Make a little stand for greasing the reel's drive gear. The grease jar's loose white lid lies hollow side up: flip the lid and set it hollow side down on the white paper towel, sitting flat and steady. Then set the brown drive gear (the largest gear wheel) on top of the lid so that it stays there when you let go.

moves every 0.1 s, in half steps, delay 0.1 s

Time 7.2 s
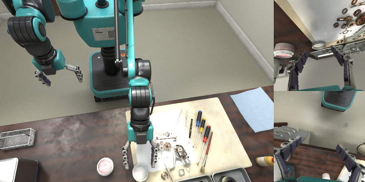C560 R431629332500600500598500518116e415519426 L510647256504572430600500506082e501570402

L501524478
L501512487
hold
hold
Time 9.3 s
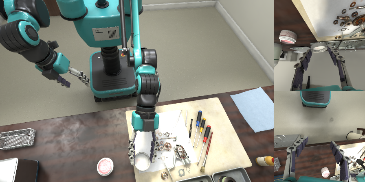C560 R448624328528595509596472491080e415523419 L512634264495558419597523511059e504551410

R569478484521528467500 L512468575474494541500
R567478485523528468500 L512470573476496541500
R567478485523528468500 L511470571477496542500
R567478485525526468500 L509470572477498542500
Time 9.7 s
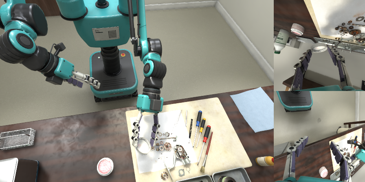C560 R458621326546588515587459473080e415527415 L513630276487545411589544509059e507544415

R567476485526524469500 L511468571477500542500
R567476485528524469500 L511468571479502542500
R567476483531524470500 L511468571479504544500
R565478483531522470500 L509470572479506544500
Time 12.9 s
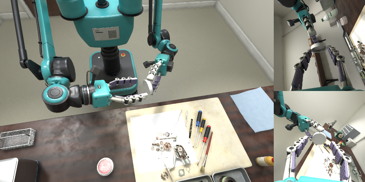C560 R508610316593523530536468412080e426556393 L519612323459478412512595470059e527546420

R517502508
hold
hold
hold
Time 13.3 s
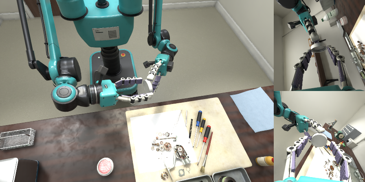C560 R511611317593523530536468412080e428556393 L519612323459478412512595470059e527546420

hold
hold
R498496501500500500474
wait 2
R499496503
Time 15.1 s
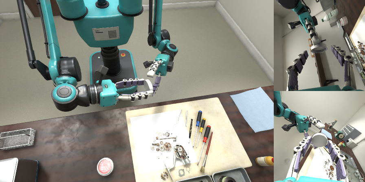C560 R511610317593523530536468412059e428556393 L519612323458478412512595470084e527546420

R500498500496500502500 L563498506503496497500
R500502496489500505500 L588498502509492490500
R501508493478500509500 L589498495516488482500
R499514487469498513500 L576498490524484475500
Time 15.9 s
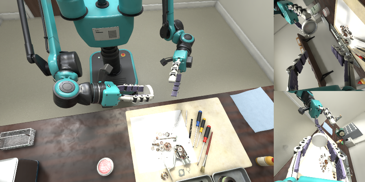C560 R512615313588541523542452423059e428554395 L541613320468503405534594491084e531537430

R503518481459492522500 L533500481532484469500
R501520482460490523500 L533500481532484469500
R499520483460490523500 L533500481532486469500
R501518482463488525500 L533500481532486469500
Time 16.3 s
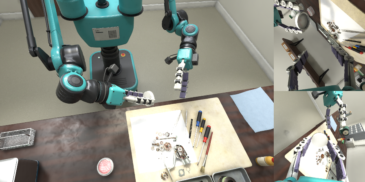C560 R513619310580559515555440442059e431551397 L548614316481529406552584516084e524527438

R501518482463486525500 L533502481532488469500
R501518482465486526500 L533500481534488468500
R499518483465484526500 L533500481535490470500
R501518482465484526500 L533500481535492470500
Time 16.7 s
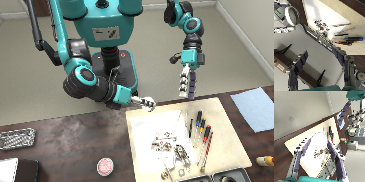C560 R513623307570571508567438458059e433550398 L554615313493548413564570533084e520524440

R501518482466482527500 L536500483535492470500
R501518482468482527500 L534500483535492470500
R501518482469480529500 L534498483538492471500
R498518481471480530500 L534498483538494473500
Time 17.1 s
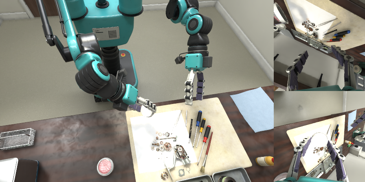C560 R514627303556583499581445481059e437551400 L561616309508568427573546551084e517524439

R501518482471478530500 L534498483538496473500
R501518482472478531500 L537498484538496473500
R501518482474478531500 L534500483537496475500
R499516483477478532500 L532498484538496477500
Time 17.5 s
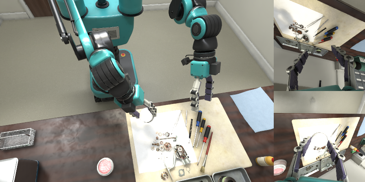C560 R514631300542590492590457499059e441553400 L567616306519580443577524560084e517527435

R498518481477476532500 L529498486535498481500
R499520483479476533500 L521498489530498483500
R499522483482474534500 L515496494519498488500
R502524484483474536500
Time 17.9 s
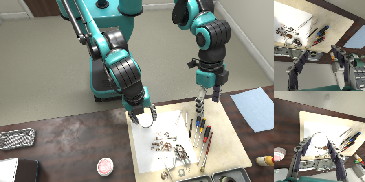C560 R514635296524596484596479519059e447560399 L572617303530587462577502564084e517535426

R500530485484478533500 L500496500503500497500
R499538487486482528500 L498496501
R499544492490488517500
R498546496495492509500
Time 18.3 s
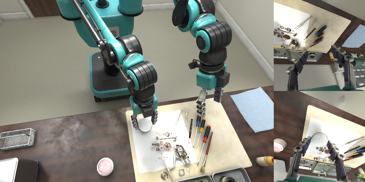C560 R515642293509597477595498532059e452569399 L573617303531588463577500564084e517536425

R498538501
hold
hold
hold
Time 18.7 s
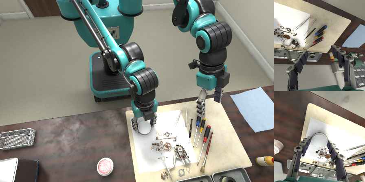C560 R515647293509597477594500533059e453571398 L572617303531588463577500564084e517536425

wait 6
R496496502 L497494503
hold
hold
hold
R496502502498500501500
R496506502
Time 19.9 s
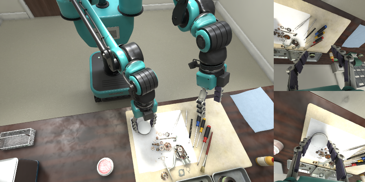C560 R515647293509597477594500533059e453571398 L572616303531588463577500564084e517535425

R499510503
R499508503499500503500
hold
hold
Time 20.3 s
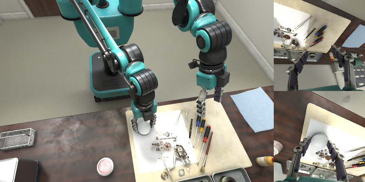C560 R515649293507597476594501533059e453571398 L572616303531588463577500564084e517535425

hold
R496498502 L496496502
R496500502
hold
hold
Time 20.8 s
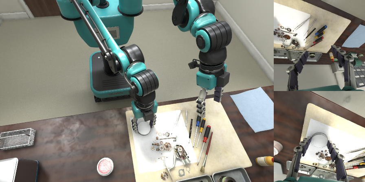C560 R515650293507597476594501533059e453572398 L572617303531588463577500564084e517535425

hold
hold
R499498503500500500517 L498496501500500500460
L498496501500500500460
L498496501500500500460
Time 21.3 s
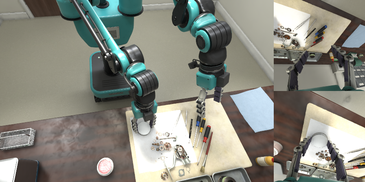C560 R515650293507597476594501533069e453572398 L572617303531588463577500564083e517536425

hold
L497496503500500500473
hold
R496482502
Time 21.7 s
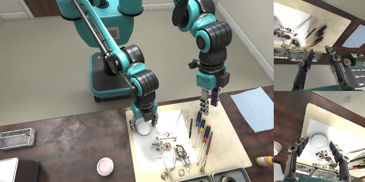C560 R515650293507597476594501533076e453572398 L572617303531588463577500564041e517536425

R496462502 L498494501
R491432504 L488498497
R477406508 L471504488
R451404512 L444512476
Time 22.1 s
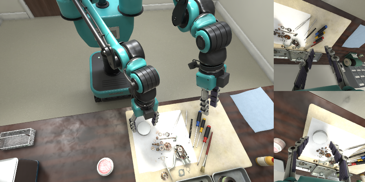C560 R514641293507597476594502533076e452567399 L571617302531588463577500564040e517536424

R416424518 L421520462
R389448525 L402526453
R375464527 L394528449
R372470530 L391528448
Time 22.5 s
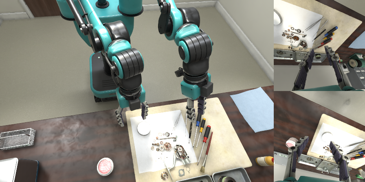C560 R497630296507597475594501533076e443547405 L556622295531588463577499564040e511540419

R372472530 L391528448
R371472529 L396532449
R373472528 L405536449
R373472528 L430540458499500503500
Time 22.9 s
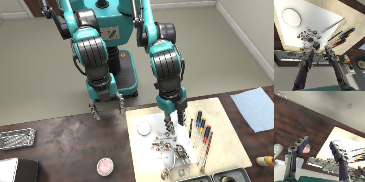C560 R475626301508597475594501533076e431534411 L538628285531588463577499564040e505548412

R375474529 L464540467
R389476525 L492532482
R414480521
R443486515
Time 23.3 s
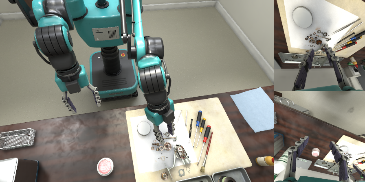C560 R456622304508597476594501533076e424527416 L534634280530588463577500564040e503554408

R469492509
hold
hold
R500496500500500500500
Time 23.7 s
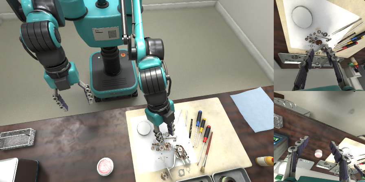C560 R451622305507597476594501533076e421525418 L534635280530588463577500564040e504555408

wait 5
R501498502 L501498502
hold
hold
R501496502 L501496502
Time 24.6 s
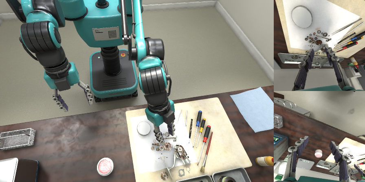C560 R451622305507597476594501533076e421525418 L534635280530588463577500564040e504555408

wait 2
L506514493499500498488
L513532484
L518548477
R501498502 L518550477
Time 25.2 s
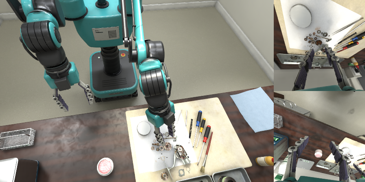C560 R451621305507597476594501533076e421525418 L535638278531588463577500564028e504560405

L516544482
L512532488
L508518492
hold
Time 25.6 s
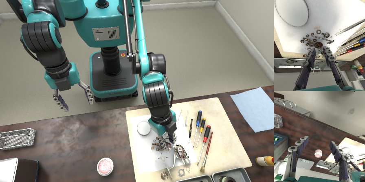C560 R451622305507597476594501533076e421525418 L538646275531588463577500564028e506568403

L500500500
hold
hold
L499496503500500500472
hold
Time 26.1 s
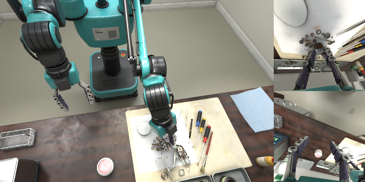C560 R451622305507597476594501533076e421525418 L538647275531588463577500564028e506569402

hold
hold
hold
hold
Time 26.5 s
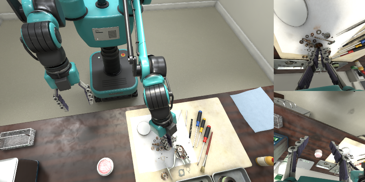C560 R451622305507597476594501533076e421525418 L538647275531588463577500564007e506569402

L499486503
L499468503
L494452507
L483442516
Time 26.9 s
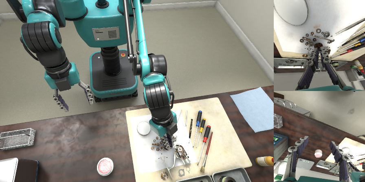C560 R451622305507597476594501533076e421525418 L538643275531588463577500564008e506567403

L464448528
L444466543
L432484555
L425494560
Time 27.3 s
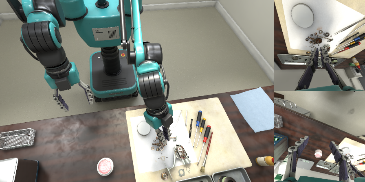C560 R451622305507597476594501533076e421525418 L530637281531587462577500564001e502554408

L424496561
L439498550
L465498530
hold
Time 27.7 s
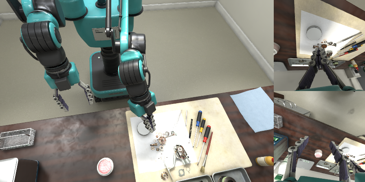C560 R451622305507597476594501533076e421525418 L519637289531587463577500564000e497546413

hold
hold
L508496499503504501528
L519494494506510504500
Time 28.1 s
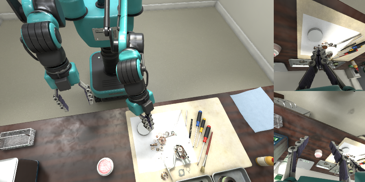C560 R451622305507597476594501533076e421525418 L519637289531588463577500564000e497546413

L534494488511518506500
L545496483515524509500
L550496481515528511500
L550496479515528511500
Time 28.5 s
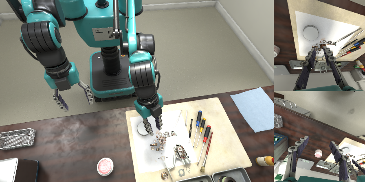C560 R451622305507597476594501533076e421525418 L526637287522592467585499553028e502550410

L542494482513524510500
L530496489509518507500
L517496495
L507496501501506502500
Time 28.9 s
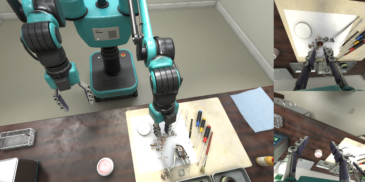C560 R451622305507597476594501533076e421525418 L532637284514595471590500543028e507558407

hold
hold
hold
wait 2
L502512495
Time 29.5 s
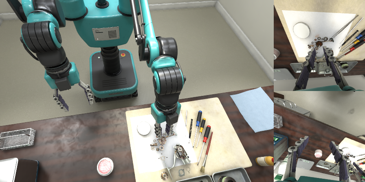C560 R451622305507597476594501533076e421525418 L532637284513595471591500542028e508558407

L504528490499498498500
L505542487
L505542487
L504536490
